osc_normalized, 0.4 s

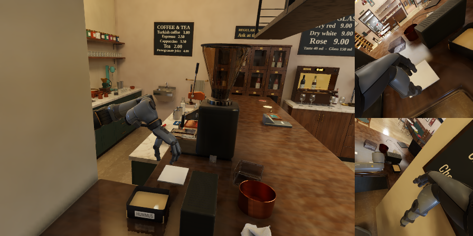R 371 -3 470, 0 0 -100, 100 0 0, 96, tips 17 -13 122, 29 106 124, 6 107 125, -18 107 121. L 696 311 71, 3 -6 -100, -73 -68 2, 41, tips 17 -18 123, 26 -76 124, 6 -76 124, -15 -76 121. Camera 1359 -63 477, -81 52 -29, 53 85 4

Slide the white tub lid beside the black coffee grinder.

[0.000, 0.001, 0.000, 0.000, 0.000, 0.001, -1.00, 0.000, 0.000, 0.000, 0.000, 0.000, 0.000, 0.000, 0.000, 0.000, 0.000, 0.000, 0.000, 0.137, 0.035, -0.111, 0.127, 0.044, 0.003, 0.13, 0.000, 0.000, 0.000, 0.000, 0.000, 0.000, 0.000, 0.000, 0.000, 0.000, 0.000, 0.000]
